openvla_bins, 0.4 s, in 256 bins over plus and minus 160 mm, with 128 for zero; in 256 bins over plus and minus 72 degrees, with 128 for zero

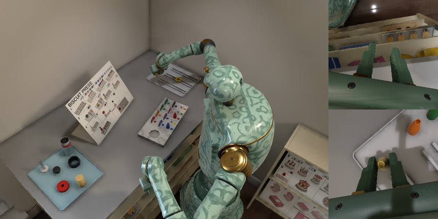R -58 -260 1832, -25 26 93, 89 -31 33, 21. L -49 368 1177, -2 68 73, -89 33 -33, 26. Base. Camera 1215, 2 -68 -73

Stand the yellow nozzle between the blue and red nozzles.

150 175 62 126 170 172 28 128 128 128 128 128 128 60 128 128 128
